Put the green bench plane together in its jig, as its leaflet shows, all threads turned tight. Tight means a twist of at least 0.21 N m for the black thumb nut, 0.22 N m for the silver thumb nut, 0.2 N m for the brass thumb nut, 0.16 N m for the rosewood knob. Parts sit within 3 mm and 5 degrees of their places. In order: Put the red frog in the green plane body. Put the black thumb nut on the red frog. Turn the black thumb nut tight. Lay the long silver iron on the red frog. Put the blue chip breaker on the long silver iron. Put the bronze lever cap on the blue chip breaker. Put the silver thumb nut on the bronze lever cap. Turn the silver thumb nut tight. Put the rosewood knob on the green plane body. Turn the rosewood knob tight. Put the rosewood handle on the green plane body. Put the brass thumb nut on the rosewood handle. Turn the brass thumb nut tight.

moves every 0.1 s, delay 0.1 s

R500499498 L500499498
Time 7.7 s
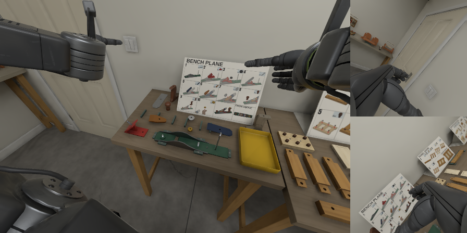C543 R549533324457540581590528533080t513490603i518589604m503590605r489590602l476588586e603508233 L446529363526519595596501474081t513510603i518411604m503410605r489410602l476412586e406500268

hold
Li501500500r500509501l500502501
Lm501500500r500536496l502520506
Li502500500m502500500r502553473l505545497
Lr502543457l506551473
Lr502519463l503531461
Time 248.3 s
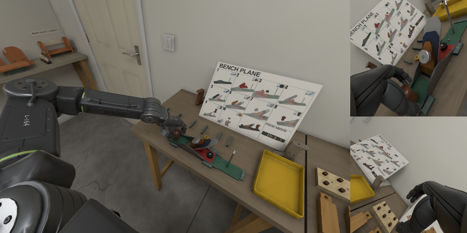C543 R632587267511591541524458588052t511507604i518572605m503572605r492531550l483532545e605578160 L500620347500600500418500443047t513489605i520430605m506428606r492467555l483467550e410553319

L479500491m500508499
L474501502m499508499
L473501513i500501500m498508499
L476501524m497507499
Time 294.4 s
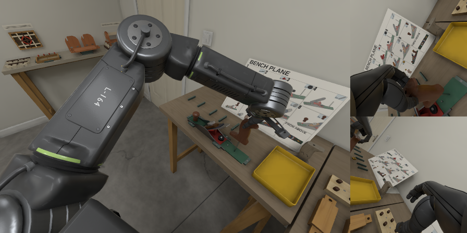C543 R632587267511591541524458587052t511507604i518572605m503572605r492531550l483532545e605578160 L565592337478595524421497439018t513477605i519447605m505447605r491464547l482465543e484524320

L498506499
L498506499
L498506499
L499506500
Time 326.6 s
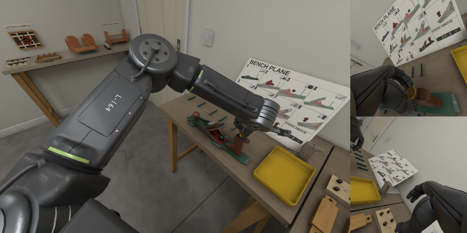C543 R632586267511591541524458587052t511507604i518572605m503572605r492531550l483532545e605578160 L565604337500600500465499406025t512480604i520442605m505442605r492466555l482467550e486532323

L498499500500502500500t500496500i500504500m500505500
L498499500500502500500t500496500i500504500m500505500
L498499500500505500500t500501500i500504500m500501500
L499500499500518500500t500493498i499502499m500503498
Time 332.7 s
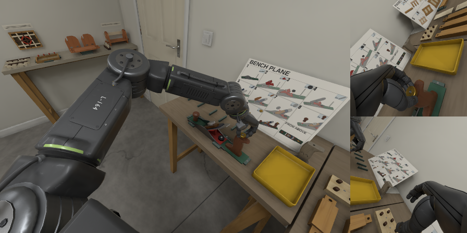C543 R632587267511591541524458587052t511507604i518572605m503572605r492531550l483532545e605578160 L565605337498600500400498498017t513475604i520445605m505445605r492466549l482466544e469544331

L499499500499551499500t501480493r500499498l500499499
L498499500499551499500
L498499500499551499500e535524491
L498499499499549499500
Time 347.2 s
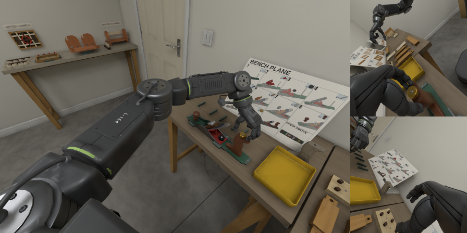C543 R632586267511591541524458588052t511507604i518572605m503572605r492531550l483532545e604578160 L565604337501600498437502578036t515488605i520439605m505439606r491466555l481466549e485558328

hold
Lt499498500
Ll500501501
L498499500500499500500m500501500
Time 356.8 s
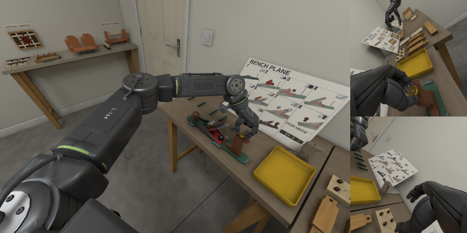C543 R632586267511591541524458588052t511507604i518572605m503572605r492531550l483532545e604578159 L565604337500600499417501555015t515475604i520444606m504450604r492466549l482467545e476556330

L497499498500510500500m501509495r499499498
L498499498500509500500
L498499498500508500500
L498498497500508500500
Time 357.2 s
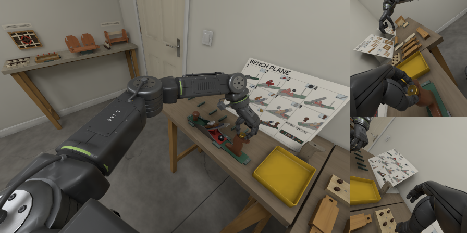C543 R632586267511591541524458588052t511507604i518572605m503572605r492531550l483532545e604578159 L565604337500600499424501565014t516474604i522444606m504450604r491465548l482466543e478557329

L497498497501509500500
L497498497501509500500t497472487r500499499l500499499
L497498497500509500500
L497498497500508500500
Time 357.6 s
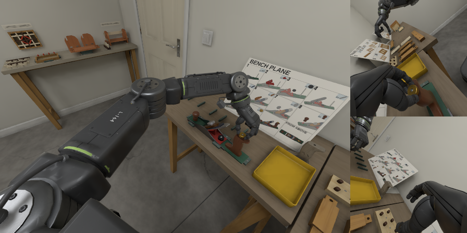C543 R632586267511591541524458588052t511507604i518572605m503572605r492531550l483532545e604578159 L565604337500600499429501571014t516474604i521444606m504451604r491465547l482465543e481558329

L497498497500508500500
L497498498500508500500i496521492m500507497r500499500
Lt511481491i496520493m500508496
hold
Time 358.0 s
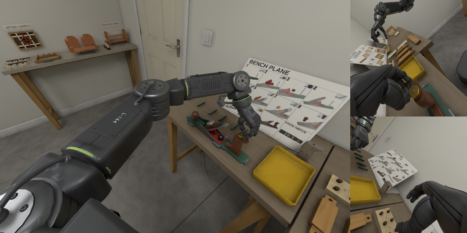C543 R632586267511591541524458587052t511507604i518572605m503572605r492531550l483532545e604578160 L565604337501600499436502577000t506457597i522449605m506454603r492464547l482465542e483559328

L495500501t510485493m499510495
Lt509487494i495517493m498511495
Li495518493
hold
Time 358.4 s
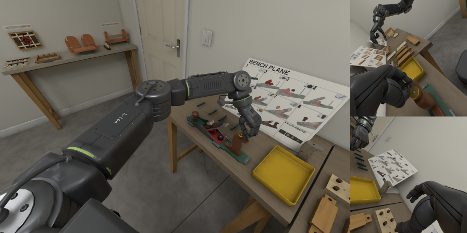C543 R632586267511591541524458587052t511507604i518572605m503572605r492531550l483532545e604578160 L565604337501600499437502577000t505456598i520449606m503453604r492464547l482465542e483559328

L498499500500500500500t510487493i497519492m501513493
Li496519492m502514493
Lt510486493
hold
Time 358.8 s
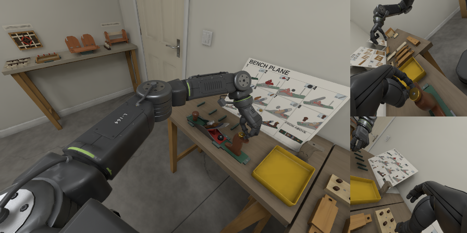C543 R632586267511591541524458587052t511507604i518572605m503572605r492531550l483532545e604578160 L566604336501600498437502578000t503457598i517451605m500453605r492464547l482465542e484559328

Li500518493
hold
Lt511489494i501516493m504512493r500500501l500500501
Lt508503501i500504497m504504497l501502502
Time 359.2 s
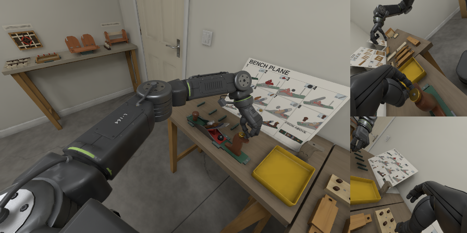C543 R632586267511591541524458587052t511507604i518572605m503572605r492531550l483532545e604578160 L566604336501600498437502578000t504456598i519452606m502453605r492464547l482465543e484559328

Lt505520505i501492499m502491500r500502504l501503504
Lt504526506i501488500m501486501r500502507l501502506
Lt505530506i501488500
Lt508531506i500493501l500499503
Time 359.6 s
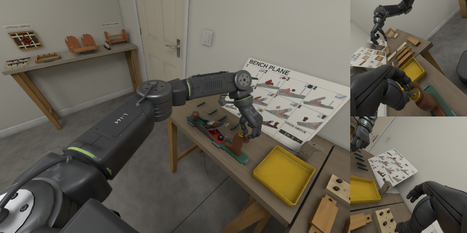C543 R632586267511591541524458587052t511507604i518572605m503572605r492531550l483532545e604578160 L566603336501600498437502578015t503468600i520441605m505440606r492466554l483468548e484558328

Lt512527504i500498500m500498500r500500502l500500501
Lt514518502m500501499l500500501
Lt503498501i500501500m500501499
Lt498490500
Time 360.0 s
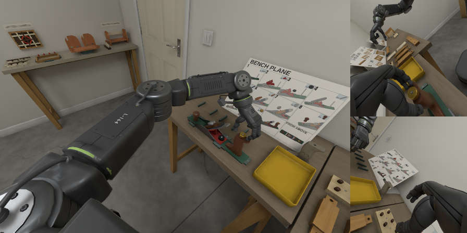C543 R632586267511591541524458588052t511507604i518572605m503572605r492531550l483532545e605578160 L566604336501600498437502578042t517493604i520439605m505440605r492466555l482467550e485559328

Lt496489500
hold
Lt499497500
hold
L498500499500498500500t499499500
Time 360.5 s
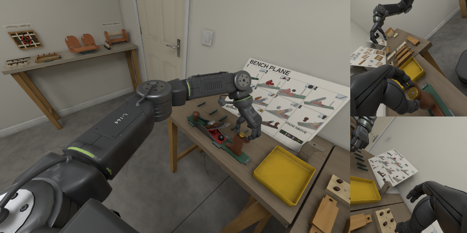C543 R632586267511591541524458587052t511507604i518572605m503572605r492531550l483532545e605578160 L566604336501600498437502577030t513482604i520439605m505440605r492466555l482467550e485559328

L497500500501490501500t500496500i500503500m500502500
L495500502501479501500t500499500i500501500m500501500
L496500502501464501500
L496499501500452500500i500499500m500499500e463482512
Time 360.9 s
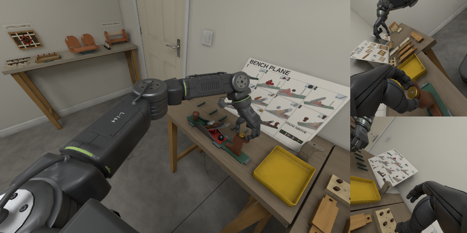C543 R632586267511591541524458587052t511507604i518572605m503572605r492531550l483532545e604578160 L565604337499600500422499563027t513481604i520441605m505441605r492466555l482467550e479558330

L498499500500444499500e464469508
L498498498500445498500
L498499498499460498500
L499498498
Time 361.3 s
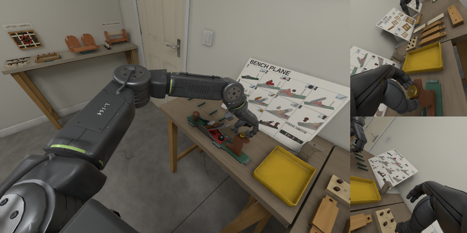C543 R632586267511591541524458587052t511507604i518572605m503572605r492531550l483532545e605578160 L565604337500600500400500505029t513481604i520440605m505440605r492466555l482467550e469547332

hold
hold
hold
hold
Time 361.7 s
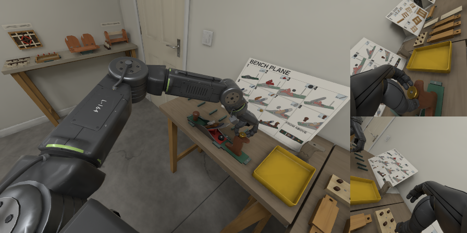C543 R632586267511591541524458588052t511507604i518572605m503572605r492531550l483532545e605578160 L565604337500600499400500502029t513481604i520440605m505440605r492466555l482467550e469545332

Lt500495500i500505500m500504500
L498499499501501500500
L498499500501502500500t500495500i500505500m500505500
Lt500501500i500501500m500505500
L499500500500502500500t500501500m500505500
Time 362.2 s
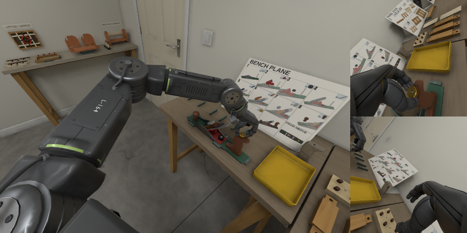C543 R632586267511591541524458587052t511507604i518572605m503572605r492531550l483532545e605578160 L565604337500600500400500503021t513478605i520444606m505445605r492466555l482467550e468546332

L499500499500503500500t500499500i500502500m501500500
L498500499500509500500t501487497i499508498m500504498r500500499l500500499
L498499499500516500500t502478493i498512496m499509496r500500497l500500498
L498499500500521500500t502478492i498512496m499510496l501500498
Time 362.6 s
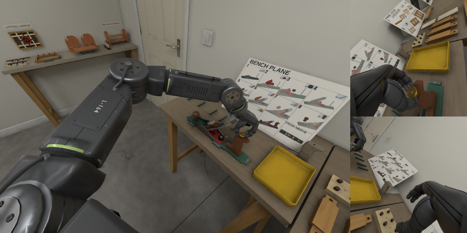C543 R632586267511591541524458587052t511507604i518572605m503572605r492531550l483532545e605578160 L565604337500600500400500509018t513476604i520445606m505446605r492466555l482467550e469548332

L499499500500523500500t502478492i498514496m500511496l501500498
L499499499500524500500r500500498l501500498
L499499499500524500500t499478491i498515495m500510495r500500498
L498499498500524499500t497475490i498516494m500510495r500500498l500500498e516512497
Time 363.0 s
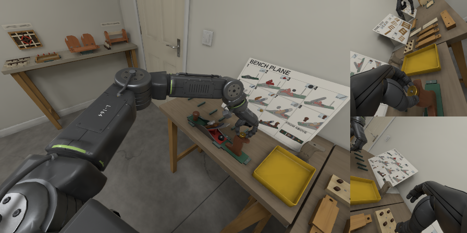C543 R632586267511591541524458588052t511507604i518572605m503572605r492531550l483532545e605578160 L565604337500600500406500535016t517476604i520445606m505448605r492466552l483467547e472554332

L498499498500524499500t496473488i498517493m500511494r500500498l500500498
L498499498500525500500t496471487i498519493m500512494r500500498
L498499497500525500500r500500498l500499498
L497498497500525500500m499510495r500499498
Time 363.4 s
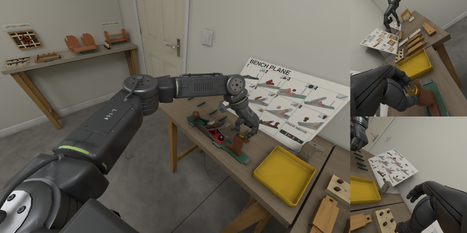C543 R632586267511591540524458588052t511507604i518572605m503572605r492531550l483532545e604578159 L565604337500600500419500559011t509472603i520444606m505452603r492466549l482467545e478557330

Re501499501 L496499497500523500500t509480491i496522491m500505499e525501491
L496500499500516500500t509484493i497517494m500507497l500499499e518498493
Lt508487494i499516494r499499499
Lt508486493i501516494m499511495
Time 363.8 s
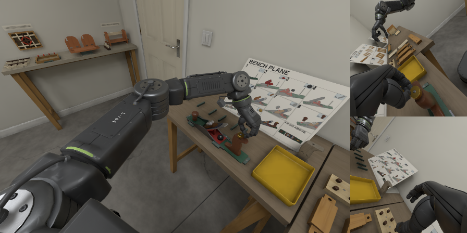C543 R632586267511591541524458587052t511507604i518572605m503572605r492531550l483532545e604579160 L565604337501600499436501577000t508457598i517450605m506453603r492465548l482466543e483558328

L494500502t507486493i499517494
Lm497513494r500499499l500499500
Lt506486493i496518493m497514493
Lm499515492
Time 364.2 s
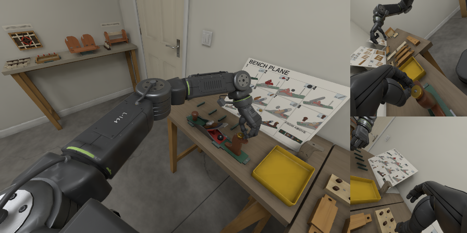C543 R631586267511591541524458587052t511507604i518572605m503572605r492531550l483532545e604578160 L565604337501600499437501577000t511455598i522451606m503452605r491464547l482465543e483558328

L497499500500500500500m502510495
Lt505493496i501519492
hold
Li501520492
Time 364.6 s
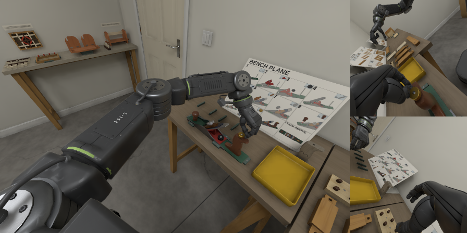C543 R632586267511591541524458588052t511507604i518572605m503572605r492531550l483532545e604578160 L566604336501600499437502578000t512450596i517450606m503461601r491464547l482464543e484558328

hold
hold
L497499499500500500500
Lt505494495i502518493
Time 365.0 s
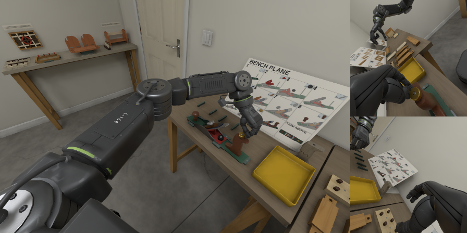C543 R632586267511591541524458587052t511507604i518572605m503572605r492531550l483532545e604578160 L566604336501600499437502578000t510449596i515451606m503463600r491464547l482464543e484558328

Lt505494494
Lt504494494i500517494
hold
L496499501t502496496
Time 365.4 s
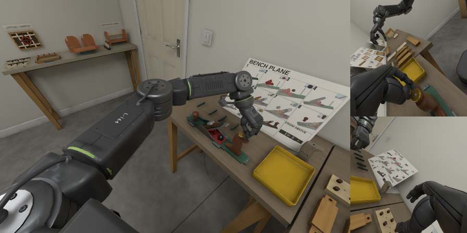C543 R632586267511591541524458587052t511507604i518572605m503572605r492531550l483532545e604578160 L566604336501600498437502578000t513448594i522454606m503464599r491464547l482464543e485558328

Li496514494
Lt501498498i496512495m501502499r500500501
Lt500510504i497503499m501495502r500500502l501501502
Lt499525508i498488502m501483505r500503504l501503503
Lt497534510i499487501m501477505r500502507l501502506
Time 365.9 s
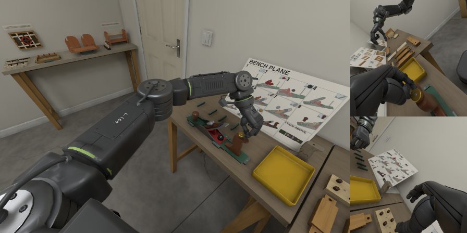C543 R632586267511591541524458587052t511507604i518572605m503572605r492531550l483532545e604578160 L566604336501600498437502578000t515450593i522453606m504463600r492464548l482465544e485558328

Li500486500m501476505
Lt498525506i499492499m501485502l500500503
Lt499526506i499497499m500496500r500500502
Lt500526506l500500501
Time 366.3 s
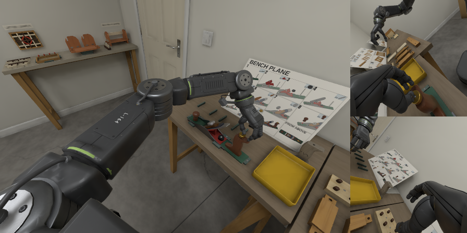C543 R632586268511591541524458587052t511507604i518572605m503572605r492531550l483532545e605578161 L567603336502600498438502578017t513468599i521438606m505438605r492466554l482467549e485558328

Lt500528506m500502500
hold
Lt500527505i499501499
Lt501528504
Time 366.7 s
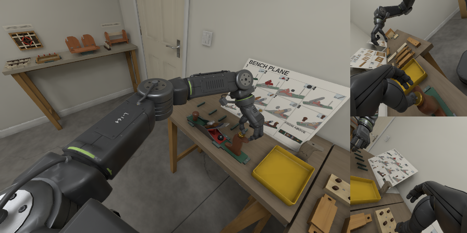C543 R632586268511591541524458587052t511507604i518572605m503572605r492531550l483532545e605578161 L567602336502600498438502578018t513469601i520439606m505439605r492466555l482467550e485557329

Lt501530504
Lt501531504
Lt501533504
Lt500534503
L494507505t500535502
L489511510502490502500t500536502
L483516516503479504500t500537501
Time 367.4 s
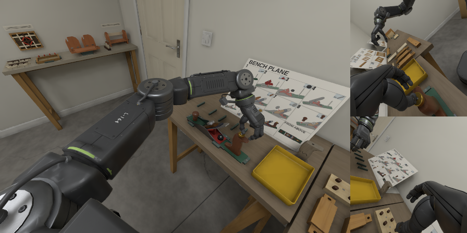C543 R632586268511591541524458587052t511507604i518572605m503572605r492531550l483532545e604578162 L567602336502600498437502578018t514470601i519440605m505439605r492466555l482467550e485557329

L481517517503464504500t500540501
L485517514502452502500t500538502e456487513
L494506505501444500500t499496501i500502500m500501500e462470508
L497506503502441500500t499480501m499505500
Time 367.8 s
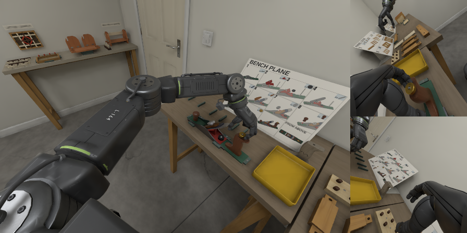C543 R632586268511591541524458587052t511507604i518572605m503572605r492531550l483532545e605578161 L563605339498600501412498547058t514506603i522434605m506435605r492466556l482467550e473553332

L498506503501455499500t499479501i497508500m499506500
L497506504500474499500t500487499i497508500
L497505504500489499500i497507500m500503499
Li497507500m500501500
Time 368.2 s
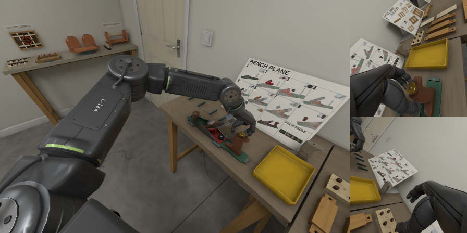C543 R632586268511591541524458587052t511507604i518572605m503572605r492531550l483532545e605578162 L563604339499600501400499502031t513483605i522437605m505441605r492466556l482467550e468544333

Li496508500m500499500
hold
Li496509499
L498505503t500497500i498505499m500505500
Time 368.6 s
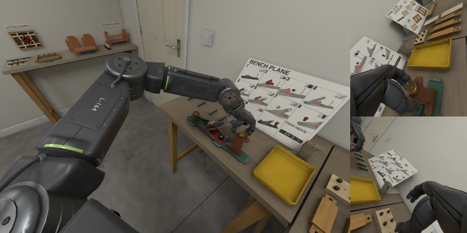C543 R632586268511591541524458587052t511507604i518572605m503572605r492531550l483532545e605578161 L563604339500600501400500500030t513481604i520438606m505441605r492466556l482467550e468543332

L500504500500500502500t500496500i499504499
L502504498500501501500i500503499m500505500
L502503498t500497500i500502500
L501503498500502501500t500497500i499500500m500499500
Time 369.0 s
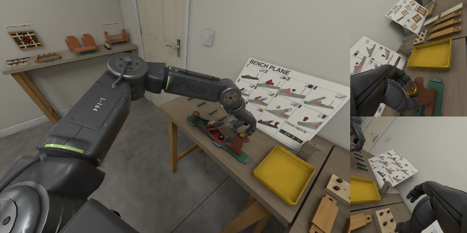C543 R632586268511591541524458588052t511507604i518572605m503572605r492531550l483532545e605578161 L564604338499600500400499501022t513478604i520440605m505446605r492466556l482467550e469544332

Lt500497500i500499500
L499503499500504501500t500497500
L498502499500511501500t500497500
L498502499500518501500t500499500m500502500
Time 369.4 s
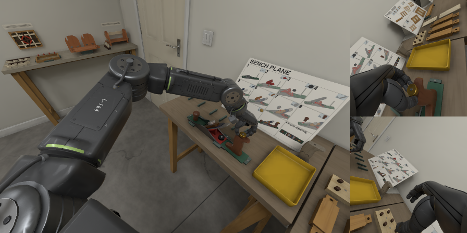C543 R632586267511591541524458587052t511507604i518572605m503572605r492531550l483532545e605578160 L564604338499600500400499504021t513476604i519441605m505444605r492466556l482467550e470545332

L498503500500522500500t501487496i500506499m500507497r500500498l500500499
L499503499500524500500t502477490i499512497m500513494l500500498
L498503499499524500500t503472487i499516496m500514494r500500497
L498502498499524501500m500511495l501500498e514514497
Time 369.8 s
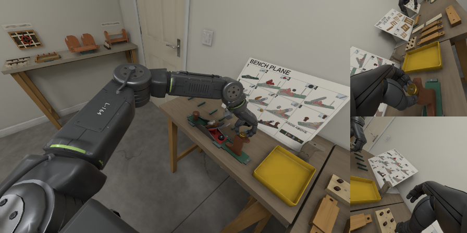C543 R632586267511591541524458588052t511507604i518572605m503572605r492531550l483532545e605578160 L564604338499600500404499529015t513472603i520441604m505448604r492466554l482467549e471552332

L498502497500524501500i498517496r500500498l501499498
L498502496500525501500t503475488m500507497r500500498
L497502496500525501500t503474488r500500498l500500498
L497503496500525501500i499519494m500504499r500500498l500500498
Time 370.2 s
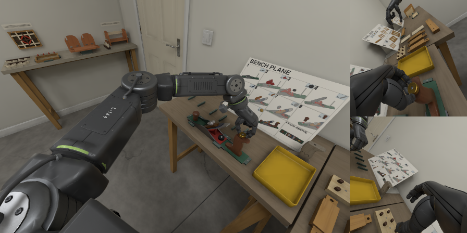C543 R632586267511591541524458588052t511507604i518572605m503572605r492531550l483532545e604578160 L564604338499600500418499557006t509467602i519441605m505456601r492466551l482466546e477555330

L497503496500525501500
L496503497500522501500t508480490i499517495m499506497r500500498l500500498
hold
L494504500501507501500i499513497m499510495r500499498l500499499
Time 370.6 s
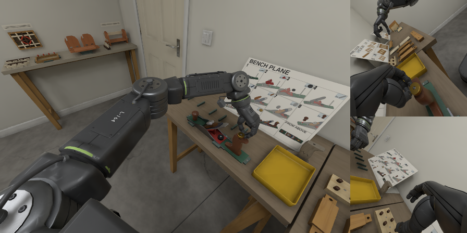C543 R632586267511591541524458587052t511507604i518572605m503572605r492531550l483532545e604578160 L565604338499600499433500574000t509459599i519447603m505454603r492466549l482466544e483558328

L494504501l500499499
Lt506484491
Lm501511495r500499499l500499499
L498499500500500500500i498513496
